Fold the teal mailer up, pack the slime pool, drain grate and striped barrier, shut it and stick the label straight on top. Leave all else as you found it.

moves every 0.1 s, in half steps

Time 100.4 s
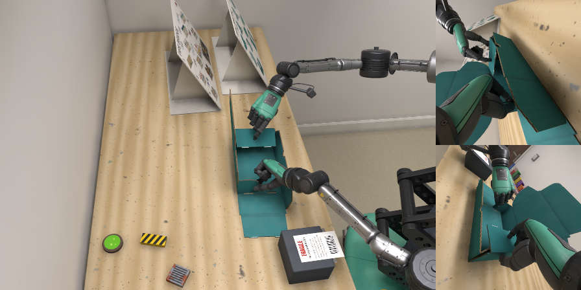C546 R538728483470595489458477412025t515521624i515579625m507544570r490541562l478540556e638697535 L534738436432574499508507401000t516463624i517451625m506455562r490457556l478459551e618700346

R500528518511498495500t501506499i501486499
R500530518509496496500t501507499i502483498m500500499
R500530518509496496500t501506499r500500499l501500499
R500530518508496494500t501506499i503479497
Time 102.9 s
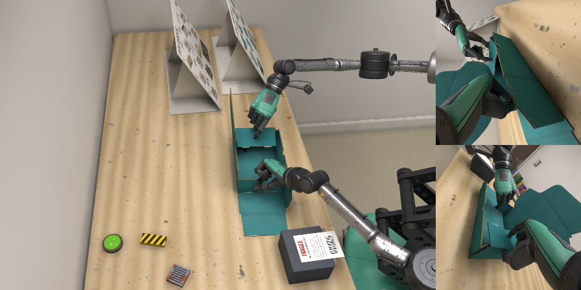C546 R538729485471594484465474410018t513531622i515581625m507545564r490543557l478542551e638698533 L534738436432574499508506401000t515463624i517451625m506455562r490457556l478459551e618700346

R500554509479492506500
R499552507479494506500t506518494i506460488m500500499
R497554504487496502500t505511498i505465492 Lt507481492i504518491
R497558499t505504500i505471494m500500501r500499501l501500501
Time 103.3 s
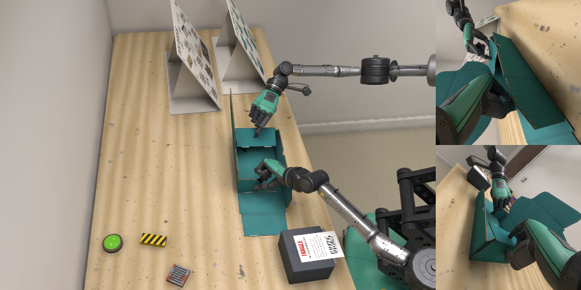C546 R538730486465587466471455415012t511535620i513580625m507545563r490543556l478542551e641704533 L534738436432574499508506401000t515463624i517451625m506455562r490457556l478459551e618700346

R498558496t505499502i504477497m500500502l501499502
Rt505494503i503483499m500499503r500499502
Rt505492503i503486499m500499504r500499503l501499503
Rm500499504r500499503
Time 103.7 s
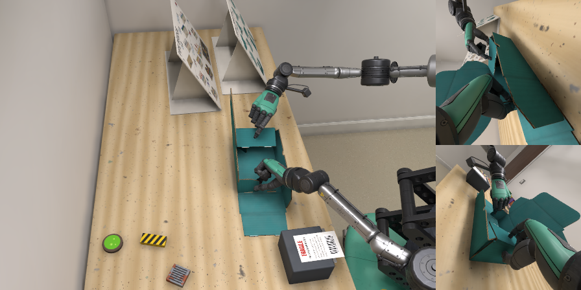C546 R538731486464586464472453416020t514528623i513581625m507544566r490542559l479541553e641705533 L534738436432574499508506401000t516462624i517450625m506455562r490457556l478459551e618700346

Rm500500503r500499503l500499503
Rm500500502
R496548497 Lt505486495i503515494
R496540497m500500501r500500501 Lt502495499i501505498
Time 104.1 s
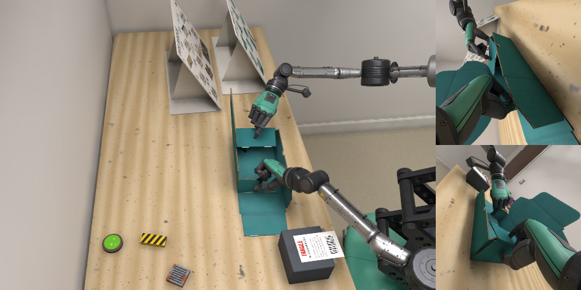C546 R538731486464586464472453416023t515525624i513583625m507544569r490541562l478539556e641705533 L534738436432574499508506401000t515463624i517450625m506455562r490457556l478459551e618700346

R496530497e494490501 Lt500501500i500499500
R496520497 Lt500501500
R496514497 Lt501502500i500498500
R497514499 Lt501502500i500498500
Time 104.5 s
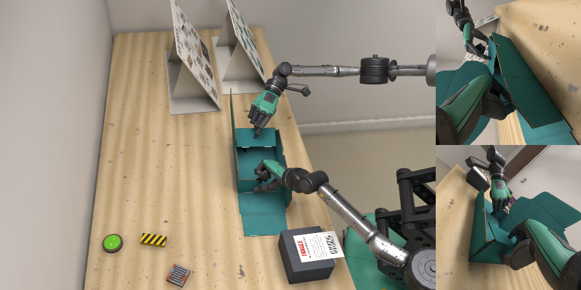C546 R538730486466587466471455415022t515524624i514579625m507544570r490541562l478539556e640704533 L534739436433574499508506401000t515465624i517448625m506455562r490457556l478459551e618700346

L499498498t500505500i499492500m500500502r500501501l500501501
L511476495t499510500i498486500r500501502l500501504
L524450490t499510500i498485500m500501507r500502506l500501503
L534436488t500506500m500503506r500501504l501501506
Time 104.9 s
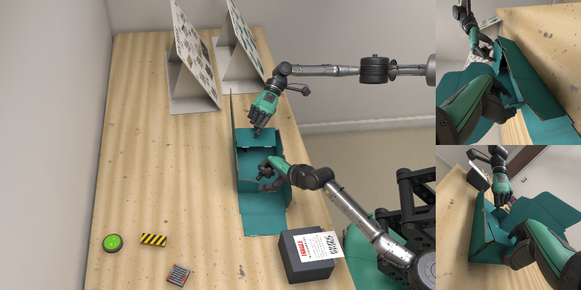C546 R538730485466588466471456415022t515524624i514578625m507544570r490541562l478539556e640703533 L538732434433574499508506401015t515475624i515434625m506456567r490459560l478460554e619698344

L532440488m500501507
L519464493m500500505r500502503l501501504e507478483
Rl501500501 L506488499r500502503l500500502
Lr500501503
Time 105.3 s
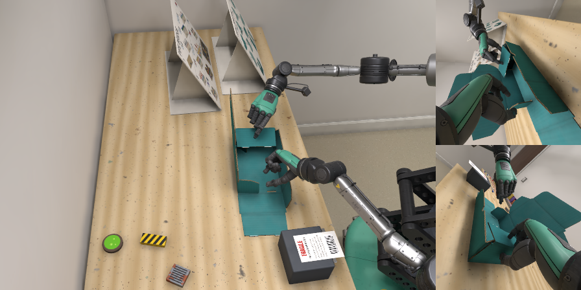C546 R538730485466588466471456415022t515524624i514578625m507544570r490541562l479539557e640703533 L542725433433574499508506401017t515476624i515431625m506457573r490461563l478461559e621694340

Lm500500501r500500502
hold
Lr500499501
L496504502r500499501
L494506501
hold
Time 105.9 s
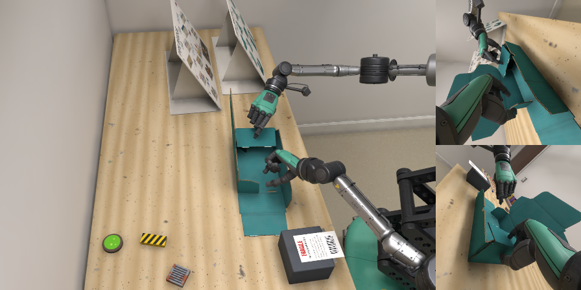C546 R538730485466588466471456415022t515524624i514578625m507544570r490541562l479539557e640703533 L541725433433574499508506401017t515476624i515431625m506457574r490460566l478461559e621694340

hold
hold
Lt500501500i500498500m500499501
Lt500512502i500485500m499498508r500500503l501500501
Lt498531500i500469497m498479531r499495523l501501511
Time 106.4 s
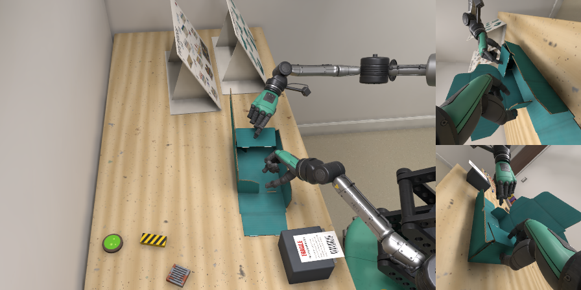C546 R538730485466588466471456415022t515524624i514578625m507544570r490541562l479539557e640703533 L541726433433574499508506401029t515482626i515422625m506456579r490460568l479461560e621694340

Lt499546492i502451487m497442540r496466546l498487536
Lt500545483i503460485m498420524r495424539l493447542
Lt499531483i504476488m500438504r496421517l490419515
Lt500515489i505487492m501469494r501444493l492433491
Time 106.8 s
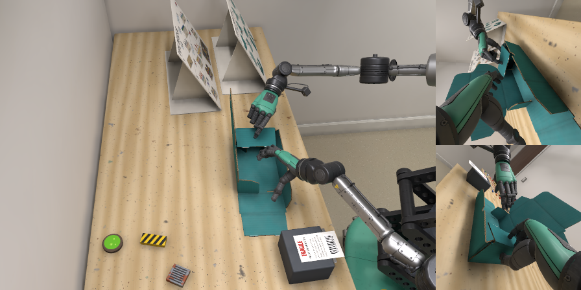C546 R538730485466588466471456415022t515524624i514578625m507544570r490541562l479539557e640703533 L541726433433574499508506401096t514533611i518376611m504378612r485384613l471396601e621694340

Lt501506494m501488495l497464479
Lt502502497i502496497m500494497r502491494
L498496501503498496500l500495494
L499484498513490489500
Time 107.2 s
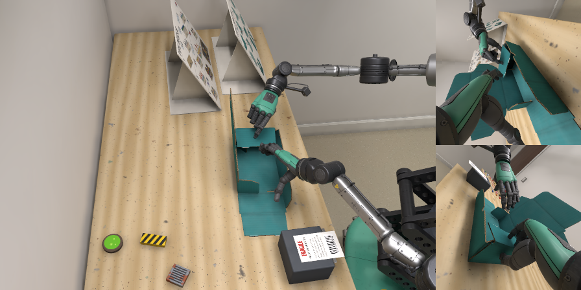C546 R538730485466588466471456415022t515524624i514578625m507544570r490541562l479539557e640703533 L541725433434575500509508401096t515536606i521370607m504370608r487370605l469376584e621694340

L498472496521482483500
L498468496523478479500
L498470496523478479500l501500500
L500472496525478479500
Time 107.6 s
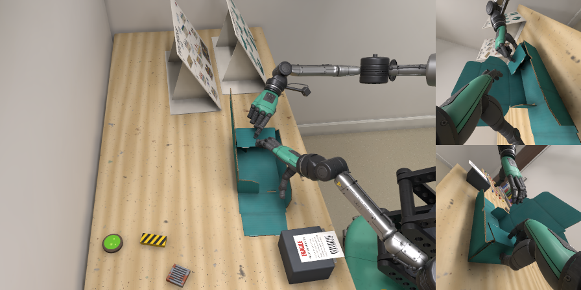C546 R538730485466588466471456415022t515524624i514578625m507544570r490541562l479539557e640703533 L542719432445584504526522406096t515536606i521370607m504370608r487370604l469375583e621693339

L501474493524478477500
L501478493522478478500
L503482492523478479500
L503490492523478479500
